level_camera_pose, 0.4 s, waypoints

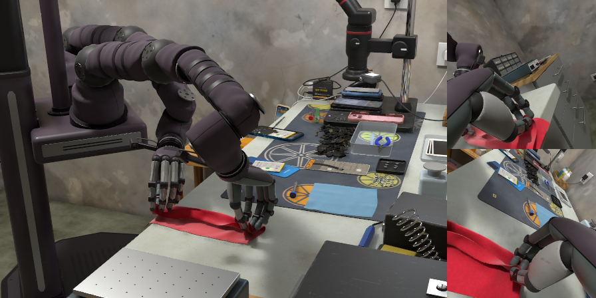R 30 543 1055, 3 100 4, 60 -5 80, 0, tips 15 34 140, 22 47 142, 4 45 141, -12 44 136, -27 47 121. L -160 537 1137, -9 77 -63, -10 62 78, 0, tips 13 -37 140, 22 -45 142, 4 -46 140, -13 -42 136, -27 -45 121. Camera 564, -1 34 94, 100 3 0
R508636514503600504560495580000t500500500i500500500m500500500r500500500l500500500 L460634534491577437490562578000t500500500i500500500m500500500r500500500l500500500

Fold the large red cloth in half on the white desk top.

R507636512503600504560495580012t500496499i499507499m500510500r500510500l500510500 Lt504480493i497513494m501505497
